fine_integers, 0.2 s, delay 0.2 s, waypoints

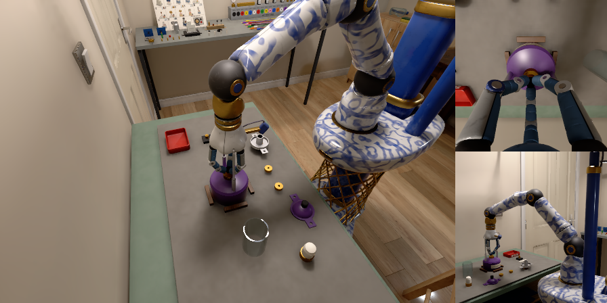R 609 -1 120, 1 0 -100, 69 72 0, 8, tips 0 -12 146, 9 5 146, -12 7 146. Base. Camera 804 342 567, -35 -62 -70, -86 51 -2
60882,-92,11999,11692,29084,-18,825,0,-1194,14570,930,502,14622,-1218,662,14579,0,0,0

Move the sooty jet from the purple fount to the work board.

60882,-92,13499,11527,29152,38,0,0,-555,14271,43,-5,14148,-470,230,14200,-6,-8,0
